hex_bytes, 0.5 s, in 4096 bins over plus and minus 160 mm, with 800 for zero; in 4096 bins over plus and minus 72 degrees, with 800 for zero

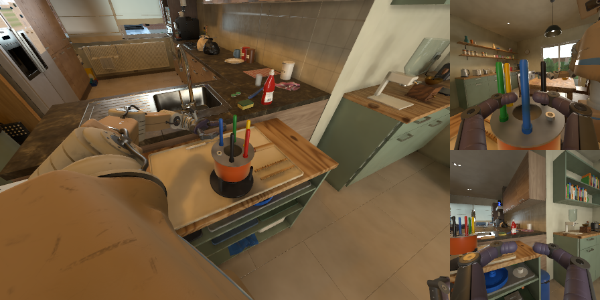R 419 366 56, 5 -25 97, 100 6 -4, 23, tips 0 -20 130, 0 19 130. L -13 344 477, 80 -17 -58, -59 1 -81, 22, tips 0 20 130, 0 -19 131. Base. Head 50 42. Camera 591, 0 67 74, 100 0 0

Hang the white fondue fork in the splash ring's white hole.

800800800800800800D1680080080080080080095477C73D8487AF8C6E308007BA7F580085B7DB800800800800800
